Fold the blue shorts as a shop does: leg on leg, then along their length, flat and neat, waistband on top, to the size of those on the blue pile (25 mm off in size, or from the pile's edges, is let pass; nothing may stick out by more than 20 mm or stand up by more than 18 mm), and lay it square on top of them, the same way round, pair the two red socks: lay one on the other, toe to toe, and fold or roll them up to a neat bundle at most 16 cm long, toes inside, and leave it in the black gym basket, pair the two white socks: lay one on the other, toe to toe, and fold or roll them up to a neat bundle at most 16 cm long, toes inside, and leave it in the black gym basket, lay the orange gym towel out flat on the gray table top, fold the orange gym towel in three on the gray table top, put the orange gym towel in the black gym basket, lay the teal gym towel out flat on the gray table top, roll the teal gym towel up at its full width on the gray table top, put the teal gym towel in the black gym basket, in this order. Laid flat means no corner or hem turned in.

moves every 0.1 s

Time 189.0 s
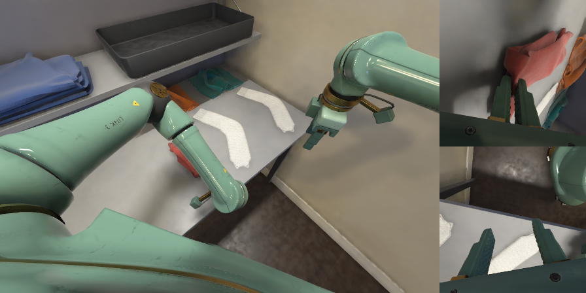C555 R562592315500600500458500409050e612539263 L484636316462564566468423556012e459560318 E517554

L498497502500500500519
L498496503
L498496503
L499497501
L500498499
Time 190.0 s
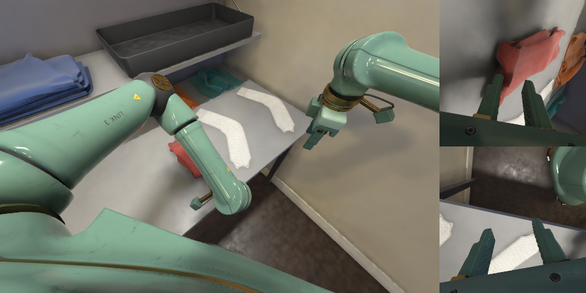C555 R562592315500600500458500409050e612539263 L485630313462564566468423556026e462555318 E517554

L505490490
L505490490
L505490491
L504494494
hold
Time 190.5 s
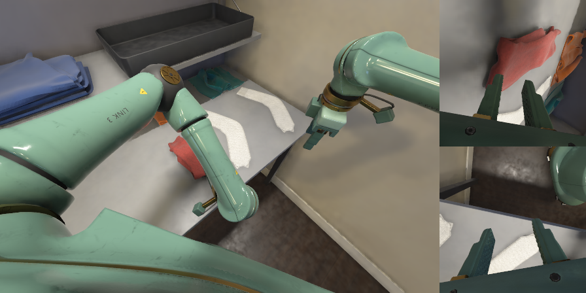C555 R562592315500600500458500409050e612539263 L488626309462564567468423556026e469550317 E517554

hold
hold
L497493501497500498506
L494487502494500497513
L491484504492500495500
L489482505491500494510e456493511
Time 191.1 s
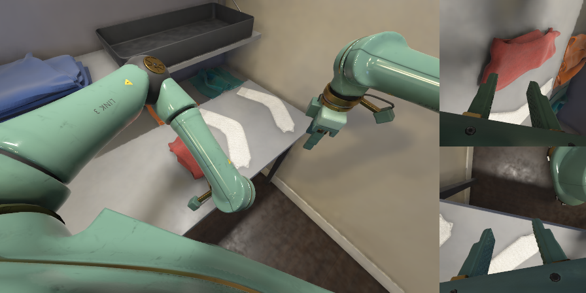C555 R562592315500600500458500409050e612539263 L485621310465571561465430562039e459547320 E517554

L488483505490500494500e451497508
L488485505489500494505e448500505
L487488506488500493500
L486490508487500492504
L486491510486500492500
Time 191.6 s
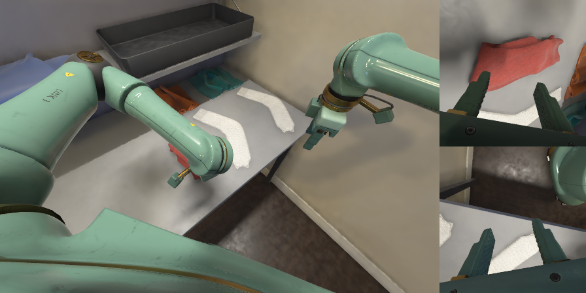C555 R562592315500600500458500409050e612539263 L479614313476587543457451576058e430548322 E517554

L486492511487500492505
L487493513487500492500
L488494513487500493504
L489495514487500493500
L490496514488500493503
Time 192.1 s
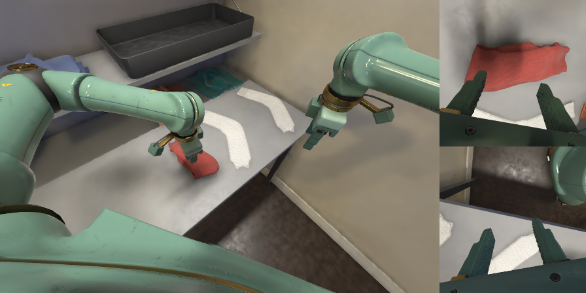C555 R562592315500600500458500409050e612539263 L472610321489598518452479585067e406549314 E517554

L490496514490500493500
L491497513491500494500
L493499511492500495500
L495500509493500496500
L497499505
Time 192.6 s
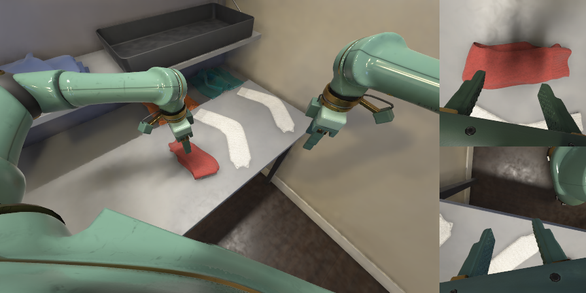C555 R562592315500600500458500409050e612539263 L467609327500600501451499587070e397550309 E517554

L499499501499500500503
hold
hold
hold
hold
L500510503500496500500
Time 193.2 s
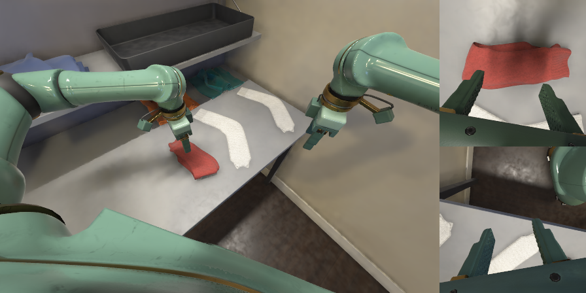C555 R562592315500600500458500409050e612539263 L467609328500600500451500587073e397550309 E517554

L500521507500491500500
L501529509500488499500
L501533509501487499500
L501535506501489500500
L502535504501492500500
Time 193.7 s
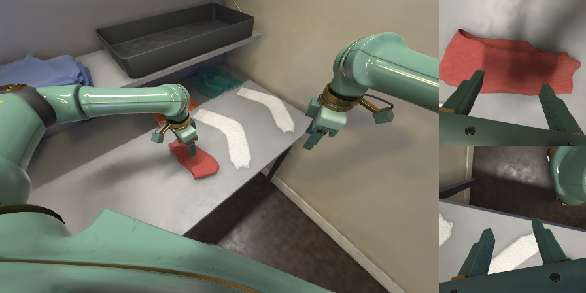C555 R562592315500600500458500409050e612539263 L468625332500600500434500575073e400557309 E517554

L502531502501495500500
L501524501
L501513500
hold
L500500499
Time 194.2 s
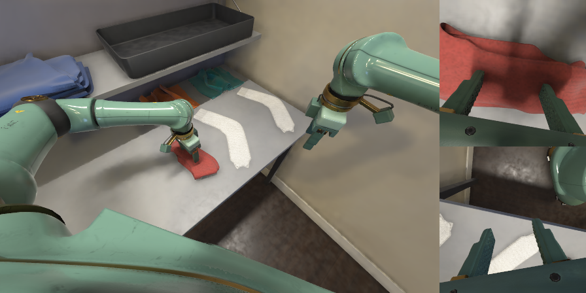C555 R562592315500600500458500409050e612539263 L468636333500600501431499572073e402563309 E517554

hold
hold
L500503500
L500506500
L500508499500500500497
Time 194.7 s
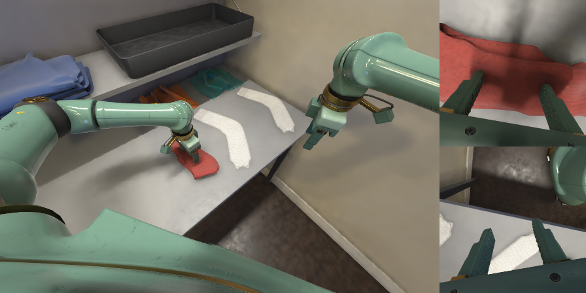C555 R562592315500600500458500409050e612539263 L468638333500600501431499572073e403564308 E517554

L500508499500500500496
L500506500
L499503500500500500503
hold
L500502500500500500492
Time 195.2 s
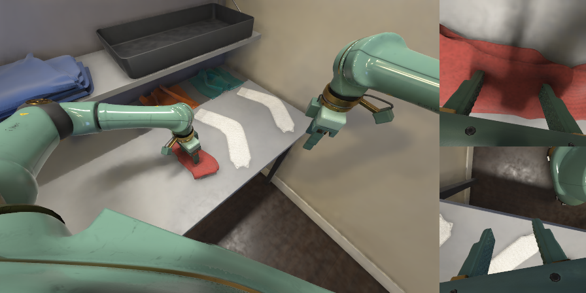C555 R562592315500600500458500409050e612539263 L468640333500600500431500572072e403565308 E517554

hold
L500503499500500500491
hold
L500502500
hold
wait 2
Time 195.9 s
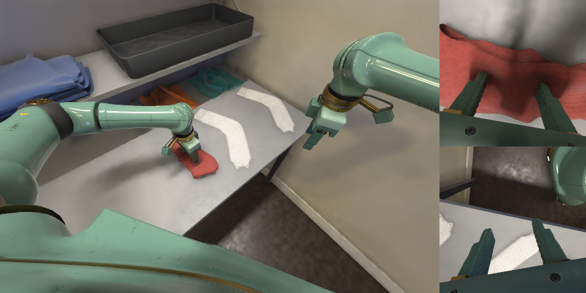C555 R562592315500600500458500409050e612539263 L468640333500600500431500573064e403565308 E517554

L499502499500500500495
hold
L499503500500500500493
hold
L499502499500500500493
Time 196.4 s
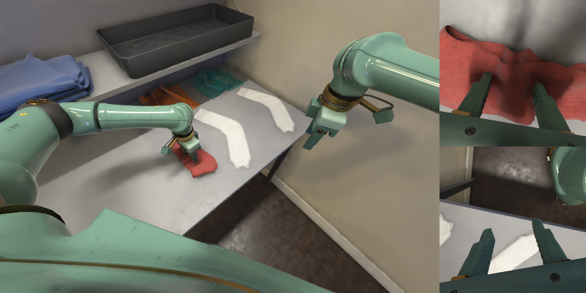C555 R562592315500600500458500409050e612539263 L468640333501600500431500573047e403565308 E517554

hold
L499503500500500500494
hold
L499502500500499501493
hold
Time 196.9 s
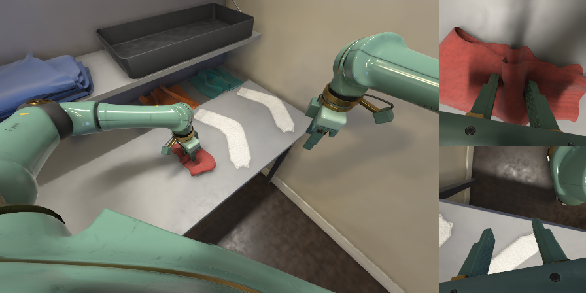C555 R562592315500600500458500409050e612539263 L468639333500600500431500572035e403565308 E517554

L500503499500500500493
hold
L499502500500500500492
hold
L499503500500500500492
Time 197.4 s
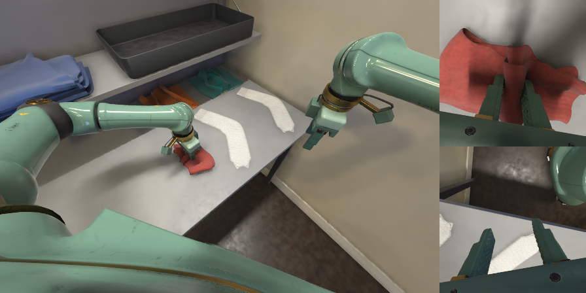C555 R562592315500600500458500409050e612539263 L468639333501600500431500573019e403565308 E517554

hold
L499503499500500500490
L499502499500500500490
hold
hold
L499503499500500501492
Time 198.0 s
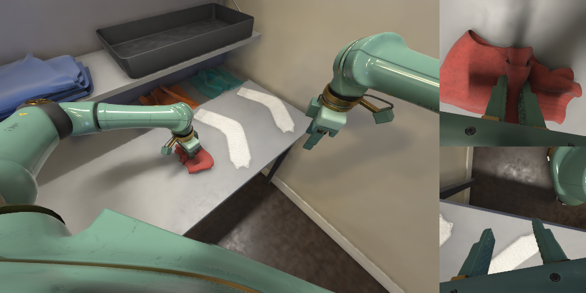C555 R562592315500600500458500409050e612539263 L468639333501600500431500573014e403564308 E517554

hold
L499502499500500500493
L499503499500500500493
L499503500500500500493
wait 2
L499502499
hold
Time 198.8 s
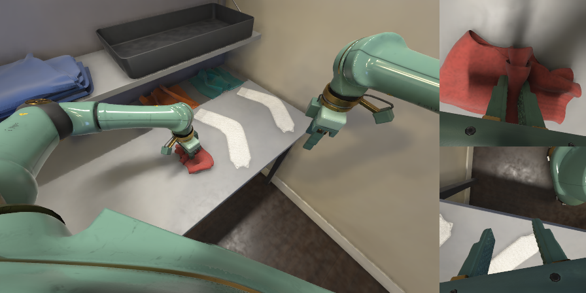C555 R562592315500600500458500409050e612539263 L468639333501600500431500573014e403565308 E517554

hold
hold
R495500499500499499500 L499497500
R490500498500498499500 L499491500
R487499497500496500500 L499486500
R486499496500496500497 L500482499
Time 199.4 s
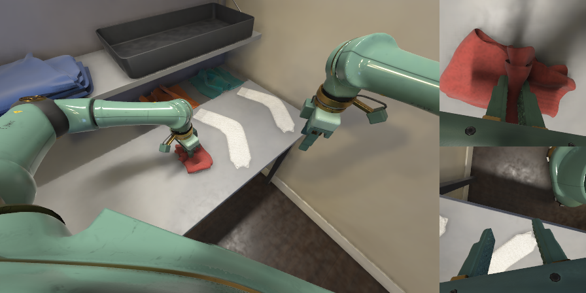C555 R558592314500600500462500408050e610539265 L468635333500600500431500573014e402563308 E517554

R484500495500495500500 L501479499
R483500495500495500500 L500478500500499501500
R481500496500495500500 L500476500
R480499495500494500497 L500475500
R479499495500493501500 L501475500
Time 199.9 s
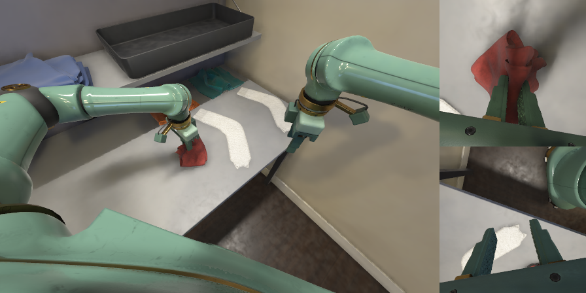C555 R547592312501600500472500404044e606539269 L468622333500600501431500572014e401557310 E517554

R479499495500494501500 L502475501
R480500495500494500500 L503475502
R480500495500494500500 L503475502
R480499495501494500500e488504508 L504477503
R482499495501495500497 L504478503
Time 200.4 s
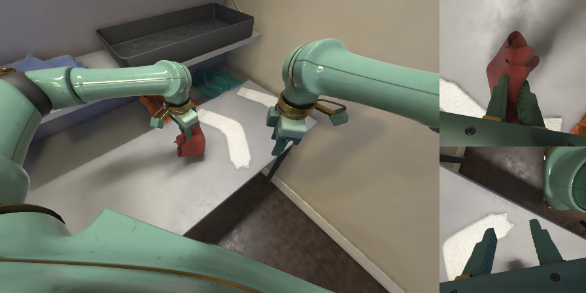C555 R536592309501600500483501401043e599539274 L470609334500600500431500572014e401550311 E517554

R484500496500495500500 L504480503
R485500496500495500500 L504482503
R487500496500496500500 L504484503
R490500497500497500500 L503487502
R494499498 L502492501
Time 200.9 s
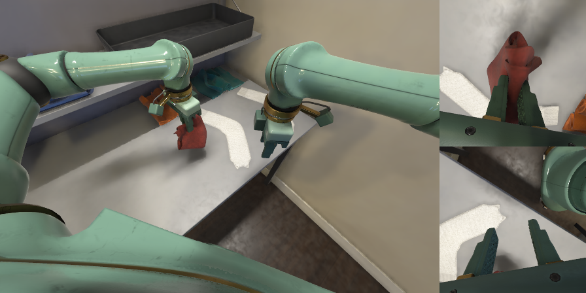C555 R529592308501600500490500400041e594539277 L472600336500600500431500572014e403545313 E517554

hold
hold
R500500500
hold
hold
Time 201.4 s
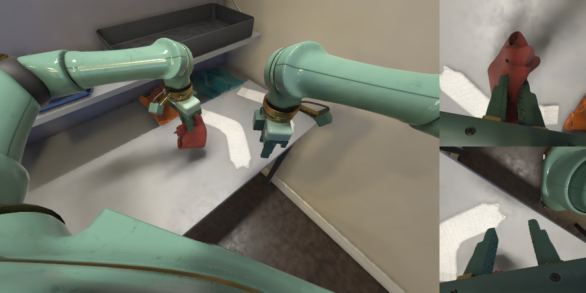C555 R529592308501600500490500400041e594539277 L472600336500600500431500572014e403545313 E517554

hold
hold
hold
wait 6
L501489501502503501500
L502478503504507501500
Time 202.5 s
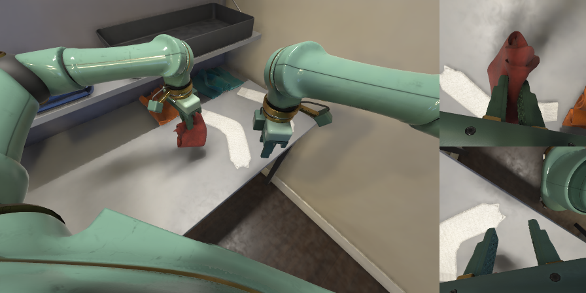C555 R529592308501600500490500400041e594539277 L472597337499600503433498574014e404544314 E517554

L503469505505509501500
L504465506506509502500
L504461506507511502500
L504457507508512502500
L504454507508513503500
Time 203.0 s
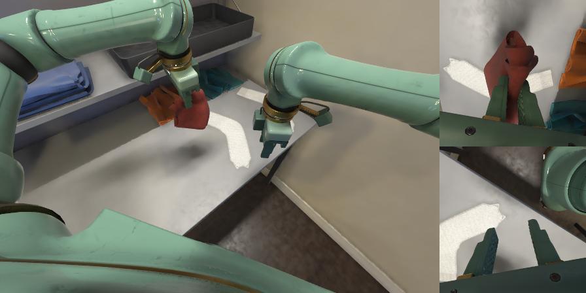C555 R529592308501600500490500400041e594539277 L474576340498599516450485585014e405533315 E517554

L505452507508514503500
L506451508509514502500
L506450508509514502500
L505453507508513503500
L505456507508512502500e507484499
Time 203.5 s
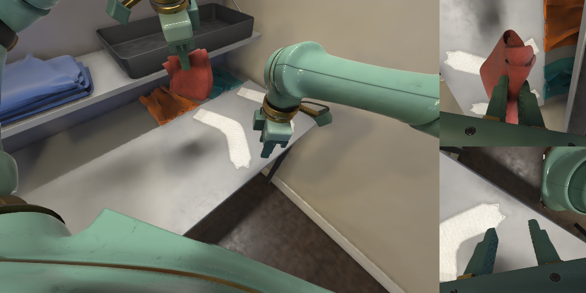C555 R529592308501600500490500400041e594539277 L477549345500595531474470592014e409519314 E517554

L505459507508512502500
L504463506507511502500
L504468505506509501500
L504474503505507501500
L502485502504504501500
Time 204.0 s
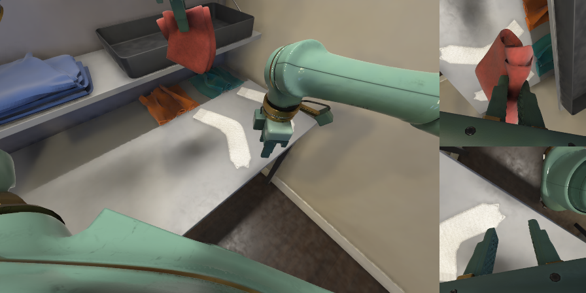C555 R529591308501600500490500400041e594539277 L480531347503591541491459591014e413512313 E517554

hold
hold
hold
hold
hold
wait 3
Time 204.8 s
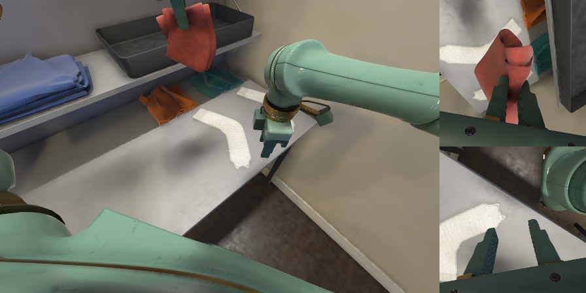C555 R529591308501600500490500400041e594539277 L480531347504591542491458590014e413511313 E517554

L500499499500501500500 B501500500
B504499500
B506498500
B508498500
B510498500
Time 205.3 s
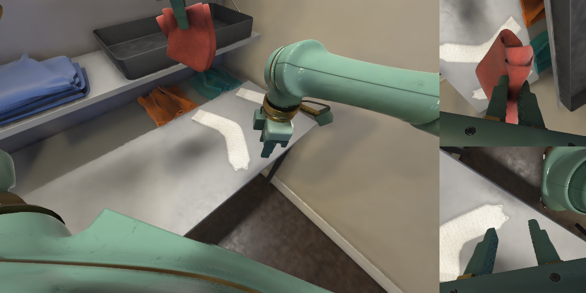C555 R529591308501600500490500400041e593539277 L480531347504591542491459591014e412512313 E517554

B512497500
B514496500
B516496500
B518495500
B520495500
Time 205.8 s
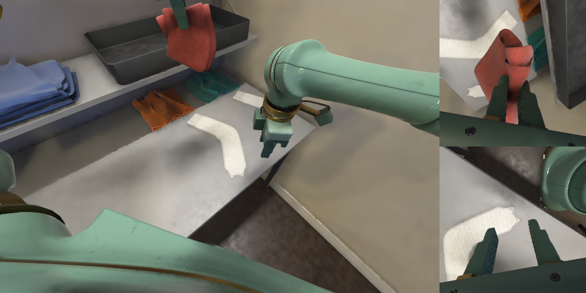C555 R529591308501600500490500400041e593539276 L480531347504591542491459591014e412512312 E517554

B521495500
B522494500
B523494501
B525494501
B525494500
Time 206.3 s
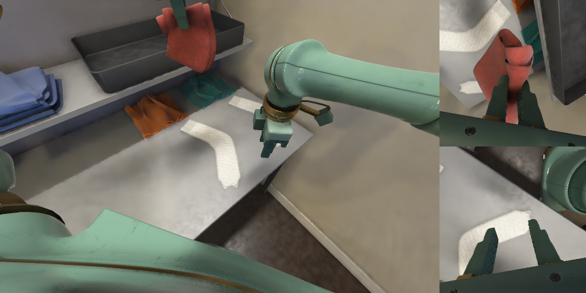C555 R529591308501600500490500400041e593539276 L480531347504591542491458591014e412512312 E517554

B526494500
B526493500
B526493500
B526493500
B526493500
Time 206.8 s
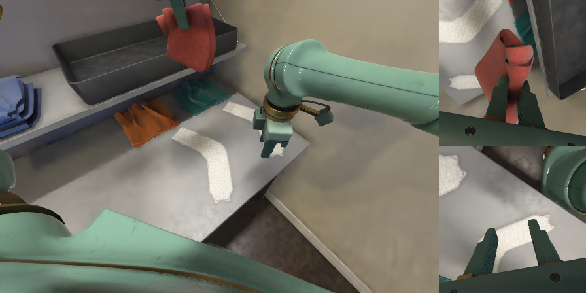C555 R529591308501600500490500400041e593539276 L480531347504591542491459591014e412512312 E517554

B525494500
B525494500
B524494500
B523494500
B522494500
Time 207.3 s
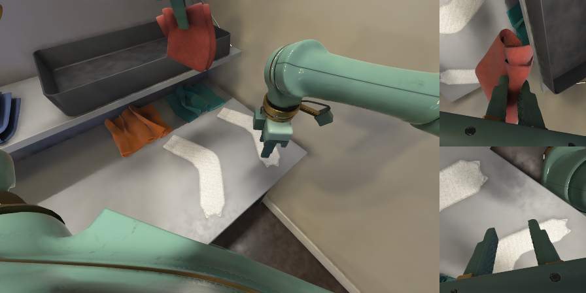C555 R529591308501600500490500400041e593539276 L480531347504591542491459591014e412512312 E517554

B521495500
B519495500
B518495500
B516496500
B514497500
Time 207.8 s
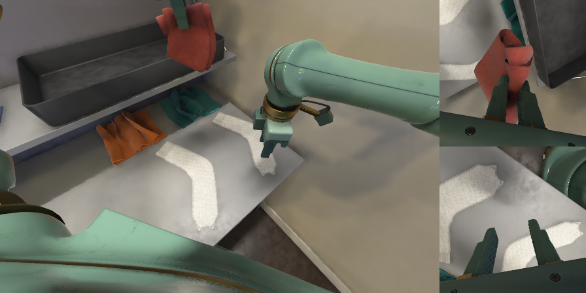C555 R529591308501600500490500400041e593539276 L480531347504591542491459591014e412511312 E517554

B512497500
B510497501
B508498500
B505499500
B503499500
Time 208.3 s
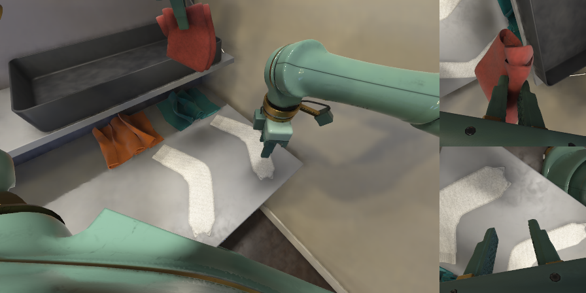C555 R529591308501600500490500400041e594539277 L480531347504591542491459591014e412511313 E517554

hold
L500499499
hold
hold
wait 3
L497498507502502500500
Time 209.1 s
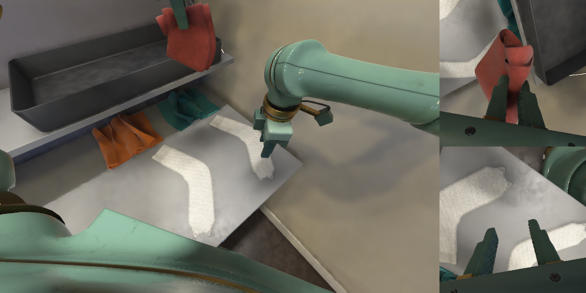C555 R529591308501600500490500400041e594539277 L479531348504591542492458590014e413512313 E517554

L494496514504503500500
L492495519505504500500
L491495521505505501500
L491495523506505501500
L490495525507506500500
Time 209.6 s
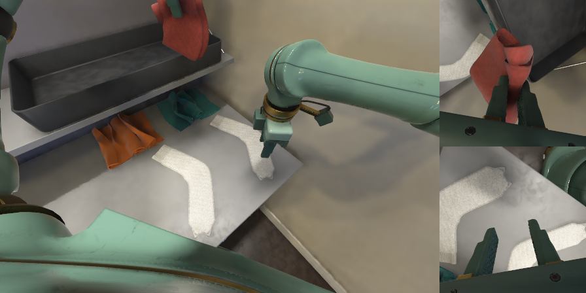C555 R529591308501600500490500400041e594539277 L475528359507587549500450587014e411517314 E517554

L489495527508506500500
L488496529508506500500
L488497531508507500500
L487497532509507500500
L486497533510507501500e500523503
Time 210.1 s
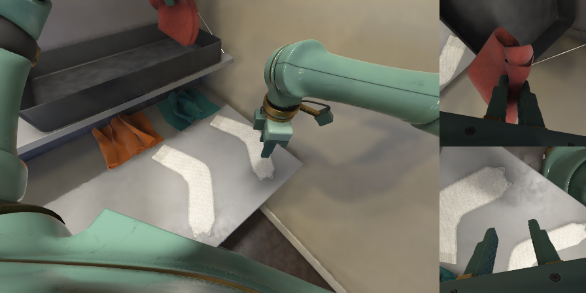C555 R529591308501600500490500400041e594539277 L468527376514579560510439578013e410527316 E517554

L486497534510507501500e502521503
L485499535509506500500e501517502
L484500536508505499500e502515502
L482502536507505499500
L481505536507504500500
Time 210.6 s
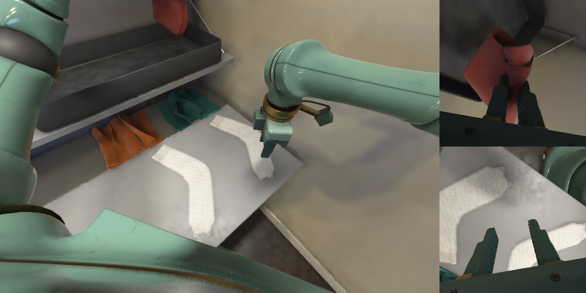C555 R529591308501600500490500400041e594539277 L459528396522571567518429568013e412536317 E517554

L482507536508503500500
L485508534507504499500
L489510531507504499500
L494510527507503499500
L500512523505502499500
